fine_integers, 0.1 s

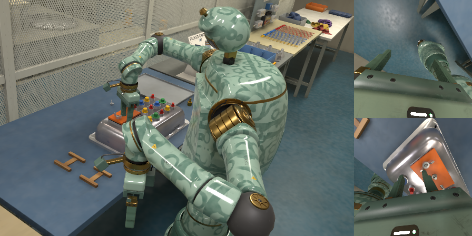R 373 -189 138, -1 0 -100, 53 -85 0, 46. L 294 382 211, 0 0 -100, 0 -100 0, 110. Base. Camera 279 1042 839, -8 -87 -48, -99 1 15
37328,-18889,13777,30199,8589,-130,4630,29420,38203,21117,-31400,-24,34,11000,0,0,0

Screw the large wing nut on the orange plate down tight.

37723,-17584,13736,29912,9659,-125,4590,29384,38248,21114,-31405,-21,28,11000,-1,12,3
